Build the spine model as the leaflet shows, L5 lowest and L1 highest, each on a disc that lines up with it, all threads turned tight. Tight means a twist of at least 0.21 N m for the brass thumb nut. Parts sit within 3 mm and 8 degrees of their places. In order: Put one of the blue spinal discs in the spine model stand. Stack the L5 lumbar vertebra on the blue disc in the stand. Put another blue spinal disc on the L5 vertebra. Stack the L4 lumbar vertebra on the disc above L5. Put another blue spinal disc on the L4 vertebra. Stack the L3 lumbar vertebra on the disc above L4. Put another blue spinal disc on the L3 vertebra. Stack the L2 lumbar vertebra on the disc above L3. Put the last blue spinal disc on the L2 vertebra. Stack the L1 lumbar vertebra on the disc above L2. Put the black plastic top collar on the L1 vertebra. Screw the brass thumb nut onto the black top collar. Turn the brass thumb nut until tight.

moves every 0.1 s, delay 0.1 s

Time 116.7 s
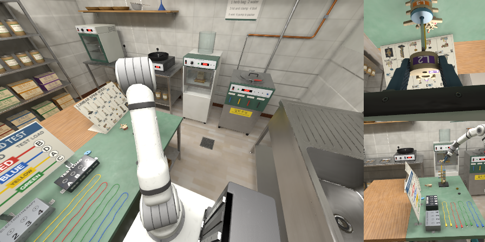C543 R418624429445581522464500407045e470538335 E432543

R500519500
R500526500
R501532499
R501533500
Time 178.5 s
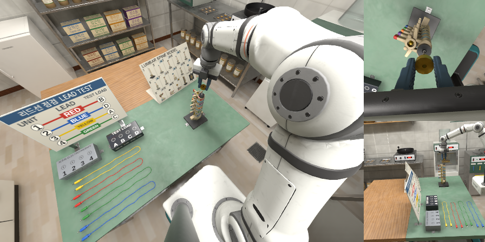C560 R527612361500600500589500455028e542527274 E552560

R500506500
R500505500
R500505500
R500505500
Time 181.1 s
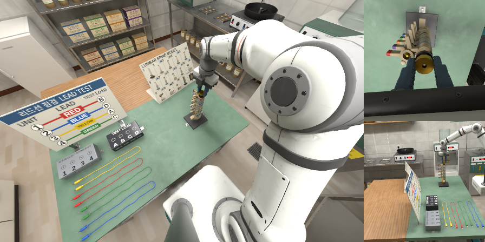C560 R527622361500600500562500422028e541529277 E552560

R500500500500557500500
R500500500500557500500
R500500500500556500500
R499500500500556500500
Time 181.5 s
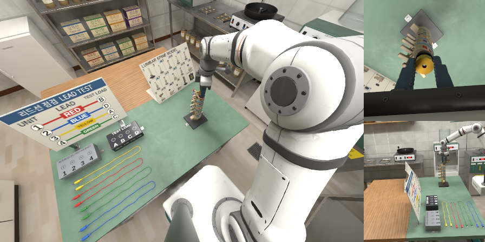C560 R527622361500600499484499401028e541529277 E552560

R499500500501557499500
R499500500501557499500
R499500500501556500500
R499500500501556500500
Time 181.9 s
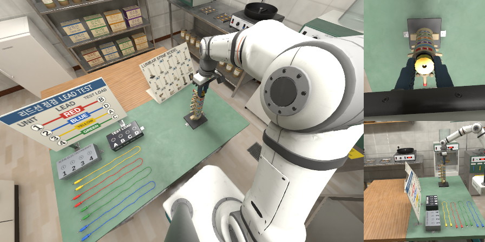C560 R527622361500600499416500446028e541529277 E552560

R499500500501557500500
R499500500501557500500
R499500500500557500500
R499500501500556500500
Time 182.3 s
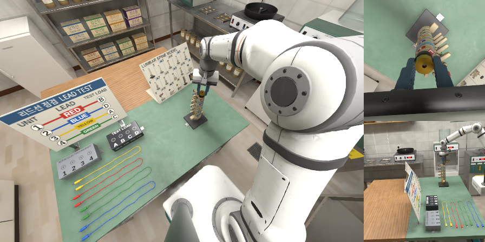C560 R527623361500600499403500526028e541529277 E552560

R499500501501556499500
R499500501501557499500
R499500501500557500500
R500500501500556500500
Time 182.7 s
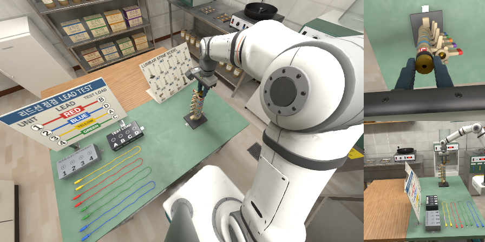C560 R527623361500600499454501589028e541529277 E552560

R500500501500556500500
R500500501501557500500
R500500501501557500500
R500500501501557500500
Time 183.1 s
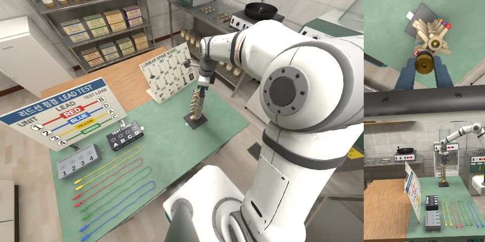C560 R527623361500600499544501590028e541529277 E552560

R500500501501556500500
R500500501501552499500
R500500501501534499500
hold
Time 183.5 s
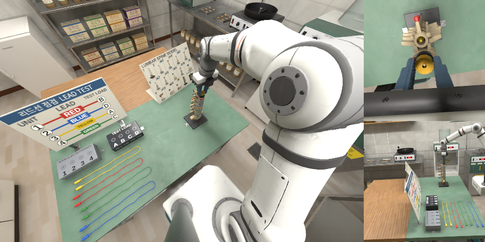C560 R527623362500600499592501540028e541529278 E552560

hold
hold
R500500500501500499510
R500500500501500499509
hold
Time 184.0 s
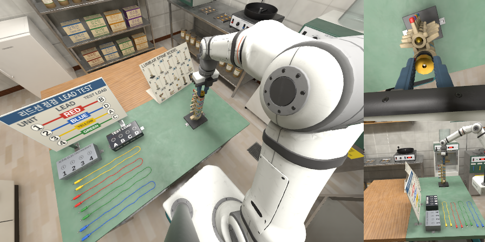C560 R527623361500600499593500538031e541529277 E552560

R500500500
R500500500500487500500
R500500500499465500500
R500500500499450500500
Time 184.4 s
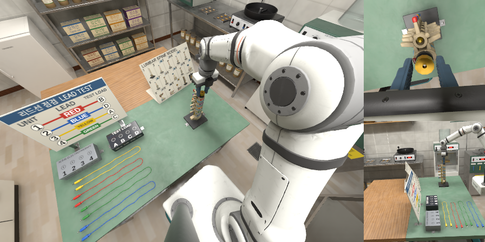C560 R527623361500600500586500551037e541529277 E552560

R500500500500445500500
R500500499500444500500
R500500499500444500500
R500500500500445500500
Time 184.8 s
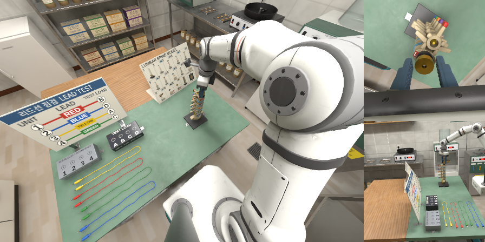C560 R527623361501600500523500597037e541529277 E552560

R500500500499445500500
R500500500499444500500
R500500500499444500500
R501499500500444500500
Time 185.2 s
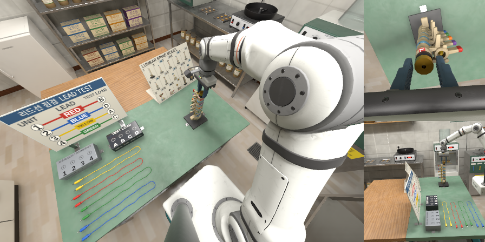C560 R527623361501600499445501583037e541529277 E552560

R500499500500444500500
R500500500500444500500
R500500500499444500500
R500500500499445500500
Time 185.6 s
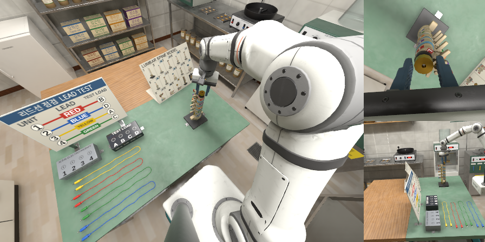C560 R527623361500600500400500505037e541529277 E552560

R500500500500445500500
R500500500500444500500
R500499500500444500500
R500500500499444500500
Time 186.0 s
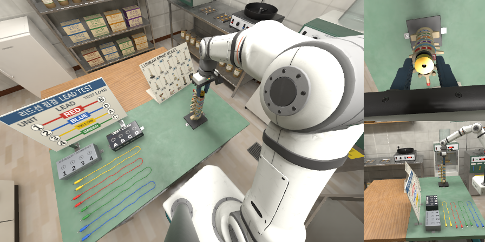C560 R527623361500600500421500438037e541529277 E552560

R500500500499444500500
R500500500500444500500
R500500500500445500500
R500499499500445500500
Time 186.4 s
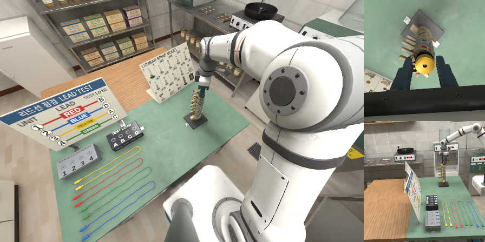C560 R527623361500600499492499400037e541529277 E552560

R500500500500444500500
R500500500500444500500
R500500500500444500500
R500500500500444500500
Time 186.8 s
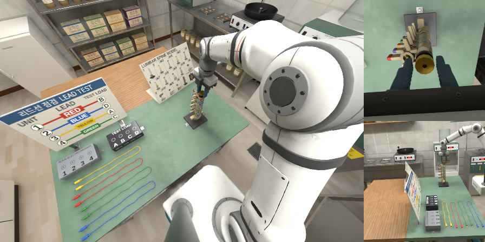C560 R527623361500600500575499433037e541529277 E552560

R500500500500444500500
R500499500500457500500
R500499500500479500500
hold
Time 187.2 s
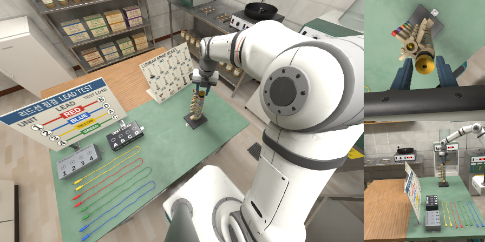C560 R527623361500600500599500486037e541529277 E552560

hold
R500500500500500500463
hold
hold
hold
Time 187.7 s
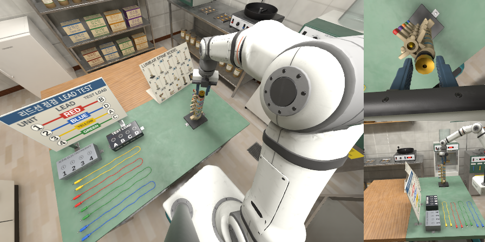C560 R527623361500600500599499488030e541529277 E552560

hold
hold
R500500500500512500500
R500500500500534500500
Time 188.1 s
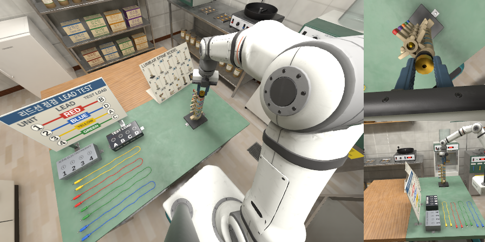C560 R527623361501600500598499481028e541529277 E552560

R500500500500550500500
R499500500500555500500
R499500500500556500500
R499500500501556500500
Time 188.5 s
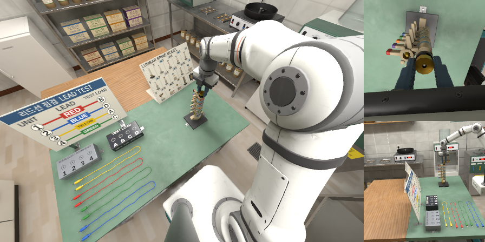C560 R527623361500600499557499418028e541529277 E552560

R499500500501556500500
R499500500501556500500
R499500500501556500500
R499500500501556500500
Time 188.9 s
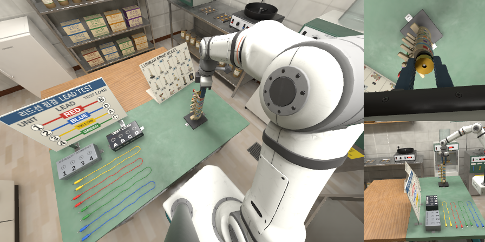C560 R527623361500600499489499401028e541529277 E552560

R499500500501556500500
R499500501501556500500
R499500501501556500500
R499500501501556499500
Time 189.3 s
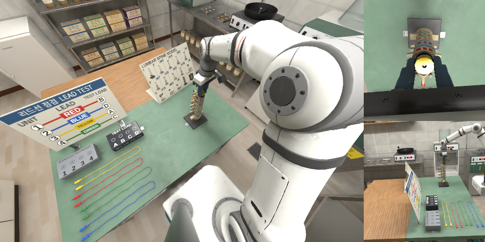C560 R527623361500600499414499450028e541529278 E552560

R499500501501555499500
R500500501501555499500
R500500501501556499500
R500500501501556499500
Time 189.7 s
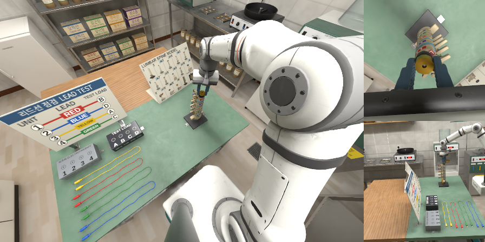C560 R527623361500600499402500518028e541529278 E552560

R500500501501556499500
R500500501501556499500
R500500501500556499500
R500500501500556500500
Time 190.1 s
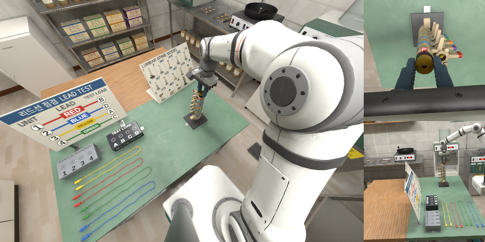C560 R527623361500600499447501585028e541529277 E552560

R500500500500556500500
R500500500500556499500
R500500500500556499500
R500500500500556500500
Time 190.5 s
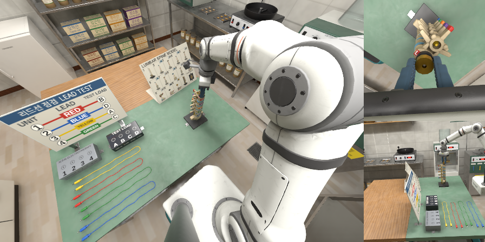C560 R527623361500600499526501597028e541529277 E552560

R500500500501556500500
R500500500501555499500
R500500500500543499500
R500500500500522499500
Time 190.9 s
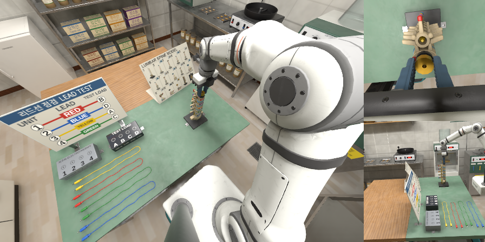C560 R527623361500600499587500549028e541529277 E552560

hold
hold
R500500500500500499510
R500500500500500499509
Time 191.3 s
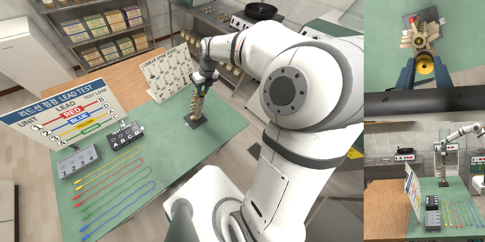C560 R527623361500600499592500538028e541529278 E552560

hold
hold
R500500500500496500500
R500500500500477500500
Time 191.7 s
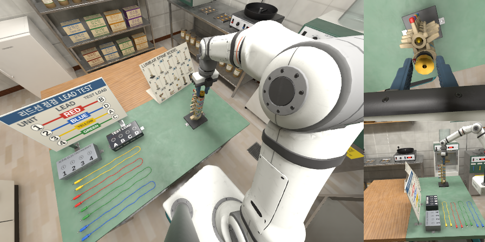C560 R527623361501600499592500539037e541529278 E552560

R500500500500457500500
R500500500500448500500
R500499500500446500500
R500499500500445500500
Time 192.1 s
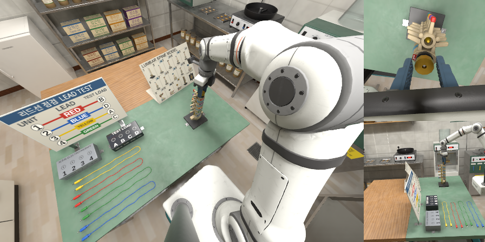C560 R527623361501600500553500585037e541529278 E552560

R500500500499445500500
R500500499499446500500
R500500500500446500500
R500500500500445501500
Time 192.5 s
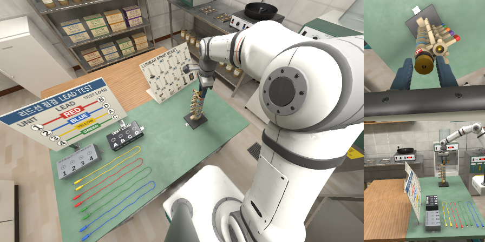C560 R527623361501600500466500594037e541529277 E552560

R500500500499445500500
R501500500499446500500
R500500500500446500500
R500500499500445500500
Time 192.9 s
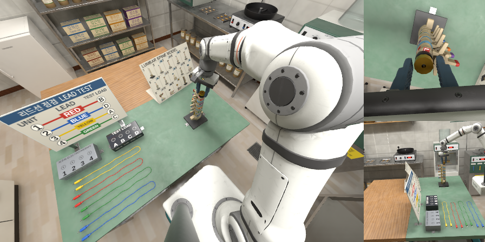C560 R527623361500600500409500541037e541529277 E552560

R500500500500445500500
R500500500499446500500
R500499500499446500500
R500499500500445500500
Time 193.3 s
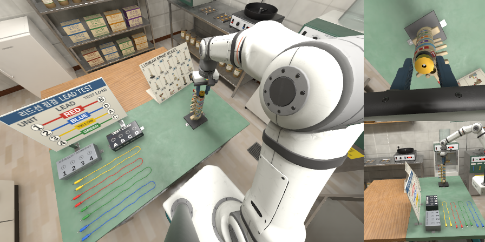C560 R527623361500600499404500472037e541529277 E552560

R500500500500445500500
R500500500500445500500
R500500500500446500500
R500500500500446500500
